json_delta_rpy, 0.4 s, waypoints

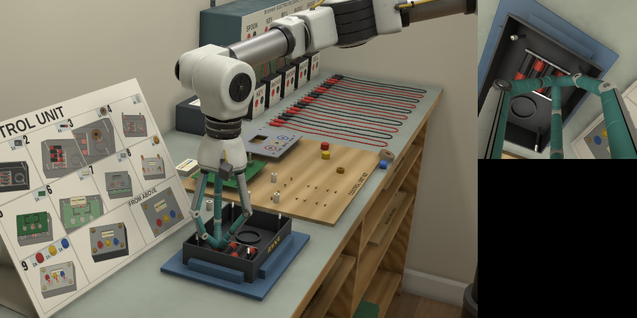R 482 245 40, 1 1 -100, 100 -1 1, 0, tips 0 -6 200, 3 1 199, -7 2 199. Base. Camera 45 1179 616, 37 -85 -37, -91 -41 5

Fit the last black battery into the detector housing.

{"arm": {"position": {"x": 0.4, "y": -0.6, "z": -14.8}, "rotation": {"roll": -0.4, "pitch": 0.3, "yaw": -0.1}, "thumb": {"thumb_x": 0.0, "thumb_y": 6.1, "thumb_z": -2.2}, "index": {"index_x": -3.7, "index_y": -0.6, "index_z": -1.6}, "middle": {"middle_x": 5.0, "middle_y": -2.3, "middle_z": -1.6}}, "base": {"forward": -0.1, "left": 0.1, "turn_left": 0.0}}
